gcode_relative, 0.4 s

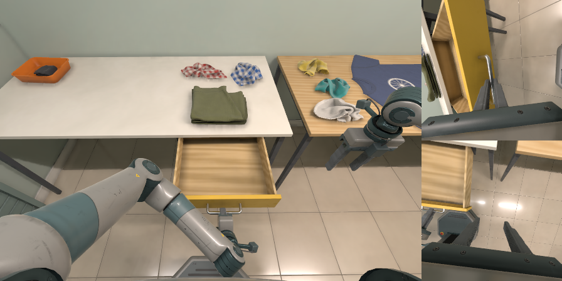R 447 -434 982, 0 0 -100, -1 -100 0, 70. L 376 -52 719, 71 1 -70, -70 -1 -71, 12. Base. Head 0 52. Camera 130 -3 1527, 61 0 -79, 0 -100 0

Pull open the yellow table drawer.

T1 G91 G1 X0.1 Y1.9 Z-0.2
T2 G91 G1 X-4.3 Y-0.7 Z-0.6 A0.5 B0.6 C0.0 S29.7
